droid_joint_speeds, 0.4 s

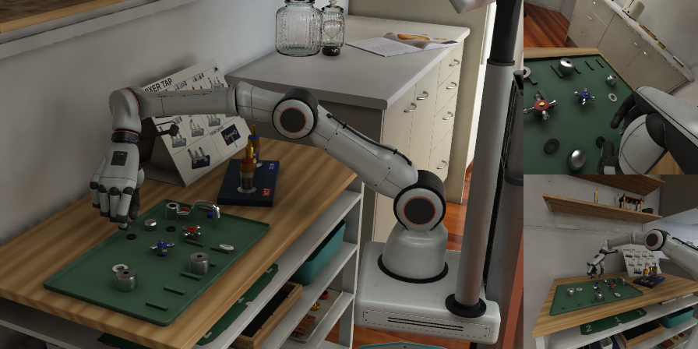R joints 0 51 46 3 106 -132, 739 135 42, 0 -1 -100, -10 99 -1, 15, tips 24 41 155, 24 92 156, 9 62 106, -14 57 94, -30 55 85. Torso joints 296. Base. Camera 106 1601 857, 19 -90 -40, -98 -21 1

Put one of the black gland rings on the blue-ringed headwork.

[0.00, 0.02, -0.01, 0.00, 0.02, -0.02, 0.89, 0.000, 0.000, 0.000, 0.000, 0.000, 0.000, 0.000, 0.000, 0.000, 0.000, 0.000, 0.000, 0.000, 0.000, 0.000, 0.000, 0.000, 0.000, 0.000]
